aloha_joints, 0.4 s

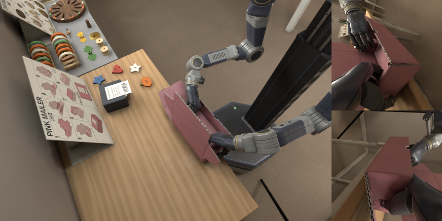R joints 53 -5 -45 96 58 -62 -137, 490 -92 34, 82 12 -56, -9 99 8, 0, tips 16 41 125, 22 53 125, 4 52 125, -12 52 121, -27 59 108. L joints 30 6 -33 101 33 -73 -93, 477 114 33, 54 11 -84, -9 99 7, 35, tips 16 -26 124, 21 -78 125, 4 -73 126, -12 -66 122, -27 -66 109. Torso joints 598. Base. Camera 728 247 832, -21 -44 -87, -87 50 -5
[0.519, 0.105, -0.578, 1.770, 0.581, -1.270, -1.625, 0.36, 0.016, -0.026, 0.124, 0.021, -0.078, 0.125, 0.004, -0.073, 0.126, -0.012, -0.066, 0.122, -0.027, -0.066, 0.109, 0.919, -0.088, -0.781, 1.676, 1.011, -1.076, -2.396, 0.00, 0.016, 0.041, 0.125, 0.022, 0.053, 0.125, 0.004, 0.052, 0.125, -0.012, 0.052, 0.121, -0.027, 0.059, 0.108, 0.598, 0.000, 0.000, 0.000]

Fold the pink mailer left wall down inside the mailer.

[0.501, 0.110, -0.590, 1.782, 0.509, -1.260, -1.571, 0.31, 0.015, -0.031, 0.124, 0.021, -0.077, 0.125, 0.004, -0.072, 0.125, -0.013, -0.067, 0.121, -0.027, -0.058, 0.109, 0.923, -0.085, -0.778, 1.649, 1.047, -1.069, -2.444, 0.00, 0.021, 0.072, 0.110, 0.019, 0.035, 0.116, 0.005, 0.041, 0.118, -0.012, 0.049, 0.120, -0.027, 0.059, 0.108, 0.598, 0.000, 0.000, 0.000]
